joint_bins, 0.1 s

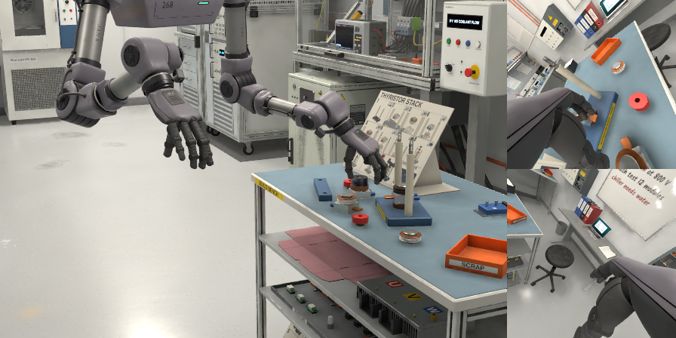R joints 7 24 114 20 -83 10, 502 -367 313, 0 0 -100, 100 0 0, 96, tips 15 -12 123, 26 105 124, 5 106 125, -16 106 122, -40 102 103. L joints -11 5 96 -14 -51 16, 411 352 109, -3 17 -98, -98 -19 0, 69, tips 15 -5 124, 24 -89 125, 5 -89 125, -11 -40 66, -27 -38 60. Torso joints 711. Base. Camera 1616 -1283 657, -69 68 -25, 71 71 -1

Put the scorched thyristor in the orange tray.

128 128 128 128 128 128 255 128 128 128 128 128 128 128 128 128 128 128 128 128 128 128 134 126 123 119 120 158 183 128 128 128 128 128 128 128 128 128 128 128 128 128 128 128 128 128 128 128
